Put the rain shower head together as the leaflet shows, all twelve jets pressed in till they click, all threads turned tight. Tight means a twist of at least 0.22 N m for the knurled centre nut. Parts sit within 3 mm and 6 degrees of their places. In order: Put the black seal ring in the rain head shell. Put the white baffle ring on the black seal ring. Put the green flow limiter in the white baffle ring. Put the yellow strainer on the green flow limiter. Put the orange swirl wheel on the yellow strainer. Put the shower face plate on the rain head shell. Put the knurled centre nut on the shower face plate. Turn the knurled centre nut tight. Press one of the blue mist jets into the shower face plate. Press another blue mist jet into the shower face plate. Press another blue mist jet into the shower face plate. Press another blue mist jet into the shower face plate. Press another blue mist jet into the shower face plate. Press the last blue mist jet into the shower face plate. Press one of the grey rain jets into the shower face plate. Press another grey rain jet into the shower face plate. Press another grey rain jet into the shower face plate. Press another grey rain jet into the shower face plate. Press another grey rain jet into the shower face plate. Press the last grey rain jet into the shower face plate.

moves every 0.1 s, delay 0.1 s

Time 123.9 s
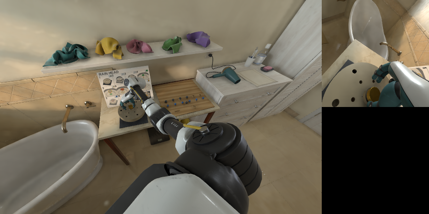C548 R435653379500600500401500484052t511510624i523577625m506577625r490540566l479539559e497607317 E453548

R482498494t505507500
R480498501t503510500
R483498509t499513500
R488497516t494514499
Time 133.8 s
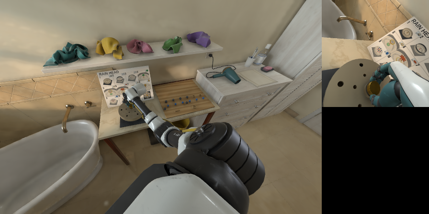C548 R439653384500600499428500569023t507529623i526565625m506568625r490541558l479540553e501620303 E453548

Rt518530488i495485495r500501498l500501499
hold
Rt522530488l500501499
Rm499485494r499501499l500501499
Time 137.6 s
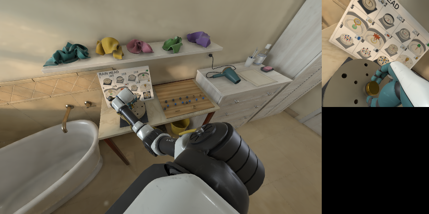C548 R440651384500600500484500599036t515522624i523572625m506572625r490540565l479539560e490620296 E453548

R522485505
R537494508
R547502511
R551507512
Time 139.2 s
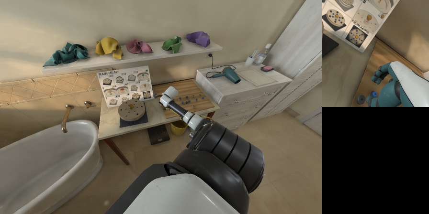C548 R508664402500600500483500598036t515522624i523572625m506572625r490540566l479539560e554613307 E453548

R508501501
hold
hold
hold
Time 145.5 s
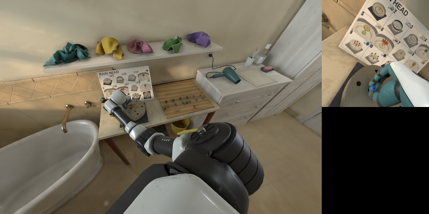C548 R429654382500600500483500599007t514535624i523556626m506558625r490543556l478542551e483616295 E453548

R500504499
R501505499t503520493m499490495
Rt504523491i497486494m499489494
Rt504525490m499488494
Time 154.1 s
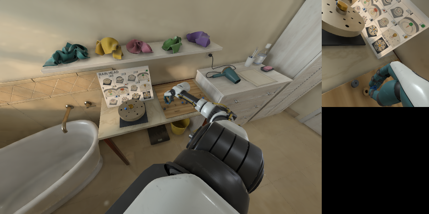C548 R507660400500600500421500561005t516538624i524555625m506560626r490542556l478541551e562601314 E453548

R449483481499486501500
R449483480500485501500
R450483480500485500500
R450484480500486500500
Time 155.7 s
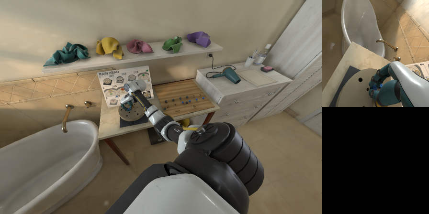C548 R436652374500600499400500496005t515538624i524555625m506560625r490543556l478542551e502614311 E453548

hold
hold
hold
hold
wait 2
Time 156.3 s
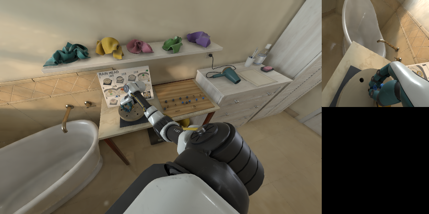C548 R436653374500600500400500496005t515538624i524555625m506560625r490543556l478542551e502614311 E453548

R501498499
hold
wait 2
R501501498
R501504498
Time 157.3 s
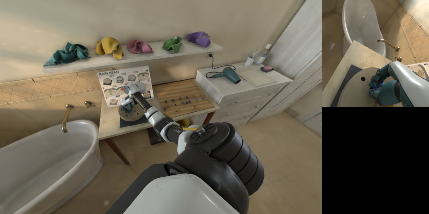C548 R437655374500600500400500496005t515538624i524555625m506560625r490543556l478542551e502615311 E453548

Rt502524490i497490496m499484492
R501504499t502525490m500484492
hold
hold
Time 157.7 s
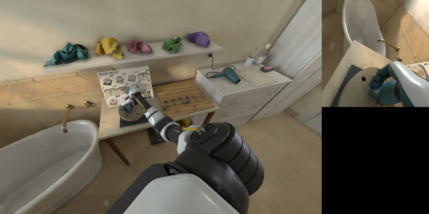C548 R436656374500600500400500496004t516538624i524555625m505560625r490543556l478542551e502615311 E453548

R501507499
R501510499
R501512499
R501513499
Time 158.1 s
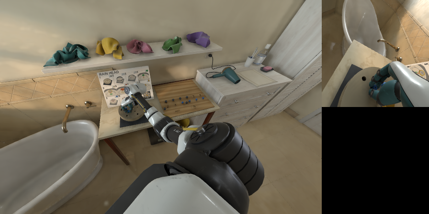C548 R436657374499600500400499496004t516538624i524555625m505560625r490543556l478542551e502615311 E453548

R500512499t502526488i497489495m500487494
hold
hold
R500509499t501514495i499494498m500493497
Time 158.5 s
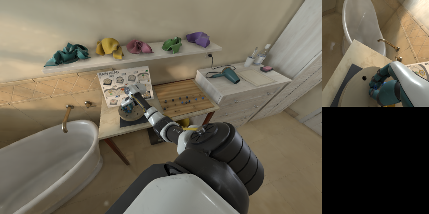C548 R436657375500600500400500496004t516538624i523555625m505560625r490543556l478542551e501615312 E453548

R500505499t500500501i500499500m500499500
R500501499t500497500i500502500m500502500
R500497499t500495500i500504500m500504500
R500491499500500501500t500488500i500511500m500510500r500499502l500499501
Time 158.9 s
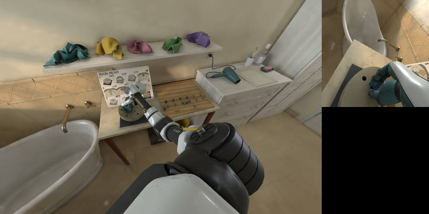C548 R437656374500600499400500496010t516536624i524558625m505563625r490543556l478542551e502615311 E453548

R497485499500500502500t499488500i500512500m501510500r500500504l501497503
R490484499500500506500t499493500i500508500m501504500r500499504l501498505
R484488498500500509500i500502500m501498500
R487495498500500508500r500497504l500500502
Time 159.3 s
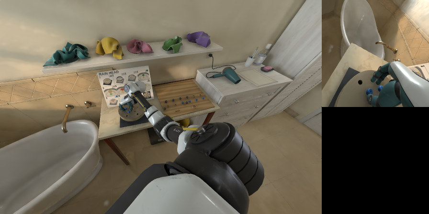C548 R433652374493600499400493496029t515525624i524569625m506570625r490542561l479539555e502614311 E453548

R494502499r500498504l500500502
R499508499r500499504
R500510499l500500502
R500510498t499501500r500500502
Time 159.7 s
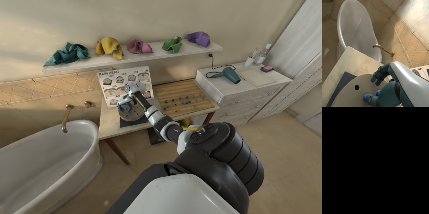C548 R431653374490599500401490496029t516524624i524568625m506568625r490540565l478539557e501614312 E453548

R500508498t498502500l500500502
R499502498
R500495499
R506488501500503501500
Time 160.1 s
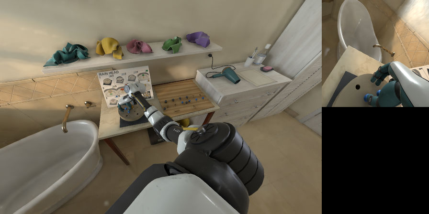C548 R431653374490600499401490496028t515526624i524568625m506568625r490540566l478539559e502614311 E453548

R514482503500506500500
R527481506500509500500
R539483511500513499500
R548489515500517499500t501500500
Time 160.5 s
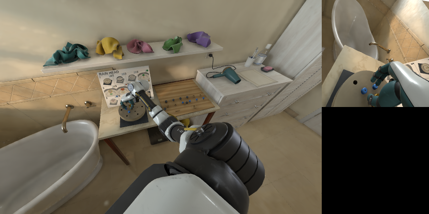C548 R442646377490600501401490508027t514526624i524568625m506568625r490540566l478539559e513616312 E453548

R552494517500519499500
R553502517500519499500
R553507517499519498500
R553510517499520498500
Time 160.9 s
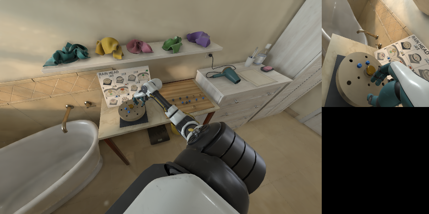C548 R463647384493600502407492535027t515526624i524568625m506568625r490540566l478539559e534616313 E453548

R553510517500520498500
R554510517500519499500
R554510517500519499500
R554510518499520499500
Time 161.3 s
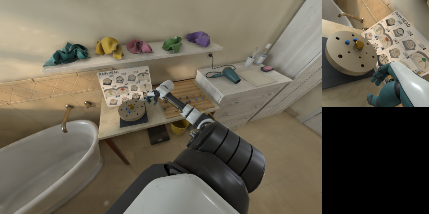C548 R485652392495600503420494559027t515526624i524568625m506568625r490540566l478539559e554609312 E453548

R553511518499520498500
R553511518499519498500
R552511517499519499500
R553510517499520499500
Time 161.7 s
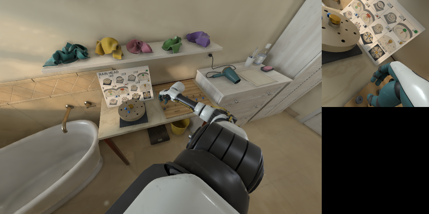C548 R507657400497600502439497579027t515526624i524568625m506568625r490540566l478539559e566600312 E453548

R554510518499520499500
R553510518499519499500
R552510517499519499500
R547509515499517499500
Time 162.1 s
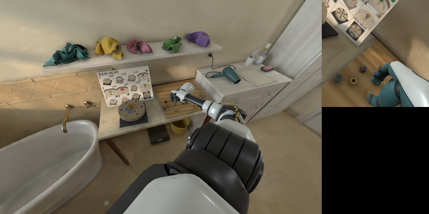C548 R529662407498600501463499593027t515526624i524568625m506568625r490540566l478539559e571594312 E453548

R542507514500515499500
R533505511500512499500
R525504507500510499500
R513501503500506499500
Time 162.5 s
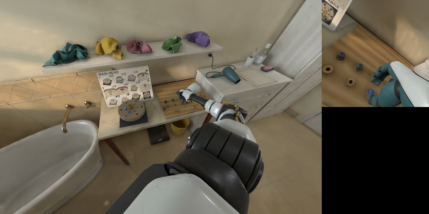C548 R544665412499600500481500598027t515526624i524568625m506568625r490540566l478539559e571594313 E453548

R504499500
R500498499
hold
hold
R499506499t500505500i500496500m500495500
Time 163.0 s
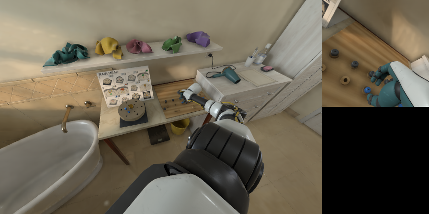C548 R545665413500600500483500599027t515526624i524568625m506568625r490540566l478539559e570595313 E453548

R499514500
R499517499i500496500m500495500
R499512499t500504500i500496500m500495500
R499506499t500504500i500496500m500495500
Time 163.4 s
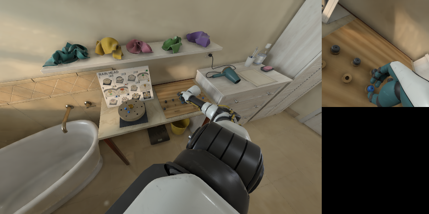C548 R546671413500600500483500599016t515532624i524563625m506562625r490540566l478539559e565600312 E453548

Rt500504500i500496500m500495500
Rt499504500i500496500m500495500
Rt499499500i500495500m501500500
Rt500506498i499498499m500498498r500500499
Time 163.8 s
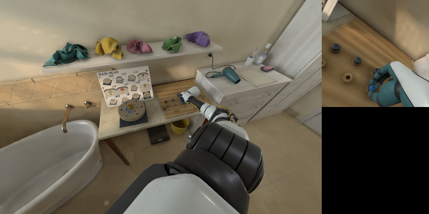C548 R546672413500600500483500599010t515533625i524559626m506558626r490540566l478539559e565601312 E453548

R499499498t502517494i498495497m500493496r500500497l501501498
Rt504526489i498491495m499489494
Rt504526489i498488495m499488494r500500497l501501497
Rt503524490r500500497
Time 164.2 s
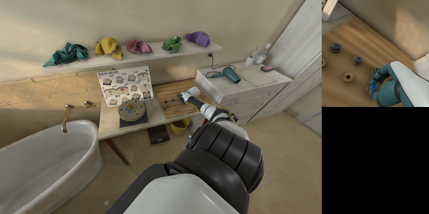C548 R545672413500600500483500599006t516537623i524559625m506558625r490540563l479540557e565601312 E453548

Rr500500497l500500498
Rr500500497l500500498
Rr500500497l500500498
R498497499
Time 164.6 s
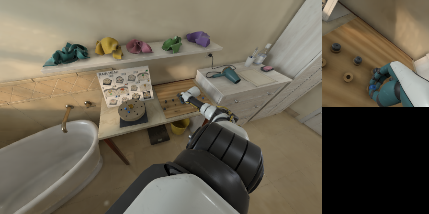C548 R545672413500600500483500599006t516537624i524559625m506557625r490540560l479540554e565601312 E453548

Rr500501498l500501498
hold
hold
R499492499r499501499l500501498
R498485498
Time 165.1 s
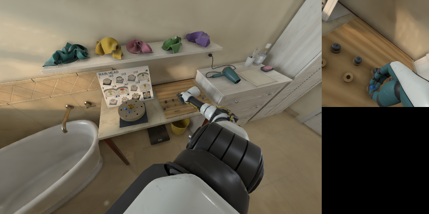C548 R545672413500600500483500599006t515537624i524559625m506557625r490541558l478541552e565600312 E453548

R491482497
R483484495500501500500r500501499
R471486493500502500500
R461487491500503500500
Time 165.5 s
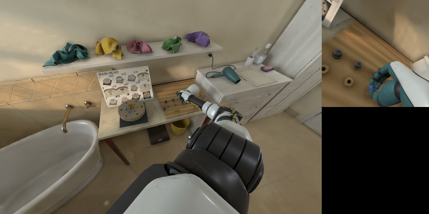C548 R541666412500600500484499599006t516537624i524559625m506557625r490542556l478542551e568598312 E453548

R451487490499503500500
R447487490499503500500
R444486489500504500500
R445487489500504500500
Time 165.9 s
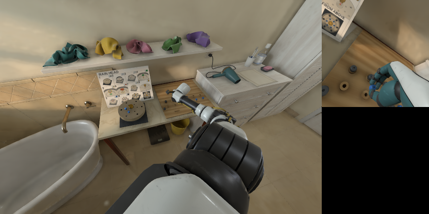C548 R521661408500600500488500599006t516537624i524559625m506557625r490542556l478542551e558607311 E453548

R445486489500503500500
R444486489500503500500
R444486489500504500500
R445487489500504499500
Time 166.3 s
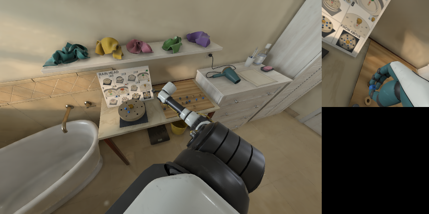C548 R499656404499600500494500600006t516537624i524559625m506557625r490542556l478542551e538617310 E453548

R446487489500503499500
R445486488500503500500
R445486488500503500500
R446487488500504500500
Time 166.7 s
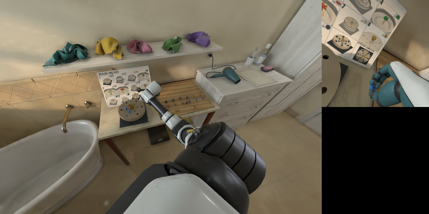C548 R476651400500600500499500600006t516537624i524559625m506557625r490542556l478542551e515620308 E453548

R446489489500504500500
R445490489500504500500
R444491488500503500500
R446493488501503500500
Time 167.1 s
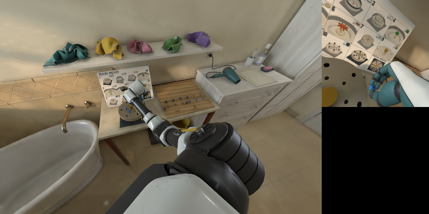C548 R454647396500600499504501600006t516537624i524559625m506557625r490542556l478542551e493615305 E453548

R452499489501503500500
R459506491501503500500
R471513493
R484517495500501500500
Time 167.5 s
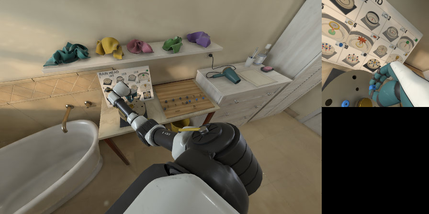C548 R435648393500600500508500600006t516537624i524559625m506557625r490542556l478542551e480609303 E453548

R493512497
hold
hold
hold
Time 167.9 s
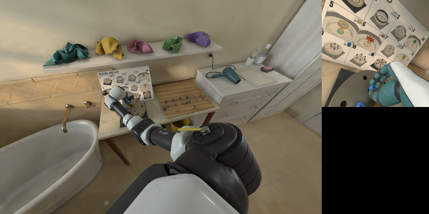C548 R432653392500600500509500600006t516537624i524559625m506557625r490542556l478542551e478608303 E453548

hold
hold
R501499499
R502499499
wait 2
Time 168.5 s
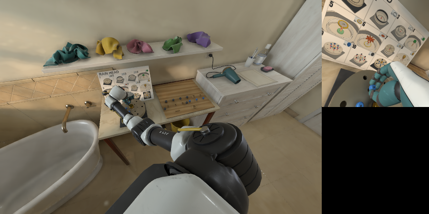C548 R432653392500600500509500600006t516537624i524559625m506557625r490542556l478542551e479608303 E453548

hold
R500500497
R500503497
R500504497
R500504498
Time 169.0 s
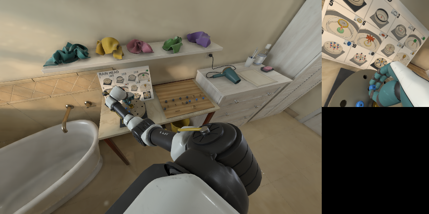C548 R432654392500600500509500600006t516537624i524559625m506557625r490542556l478542551e479608303 E453548

R500504498
R500504498
R500504498
hold
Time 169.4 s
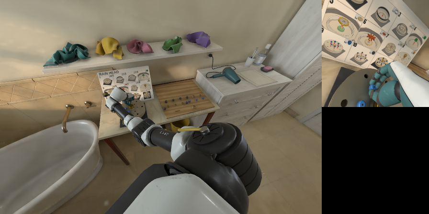C548 R432655392500600501509499600006t516537623i524559625m506557624r490542556l478542551e479608303 E453548

hold
R500506498
R500509498
R501512498t502523490i497487495m500490496r500501499
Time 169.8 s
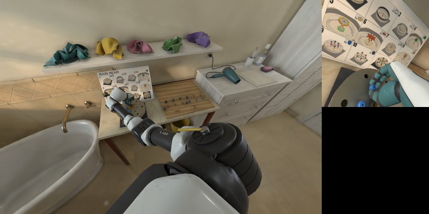C548 R432656393500600501509499600006t516537624i524559625m506557624r490542556l478542551e479608304 E453548

R501513498
R501513498
Ri498488496m499489495
hold
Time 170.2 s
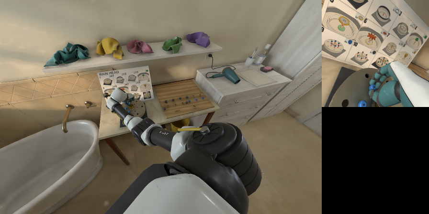C548 R432657393500600501509499600006t515537623i524559625m506557625r490543556l478542551e478608305 E453548

hold
R501508498t501512496i498494498m500495498
R501505498t500501500i499500500m501501500
R501501498t500498500i500502500m501503500
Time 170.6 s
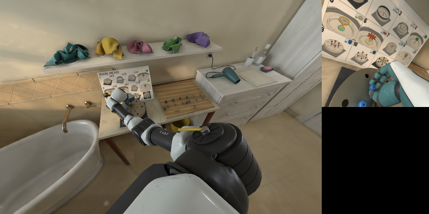C548 R432657393500600501509499600007t515537624i524560625m505556624r490543556l478542551e479608304 E453548

R501497498t500496500i500504500m501505500
R501490499500500500500t500491500i500508500m500510500r500499502l500499501
R501484501502500500500t499490500i500509500m500511500r500498506l501497503
R501483508506500500500t500494501i500504501m500506501r500499504l500499504
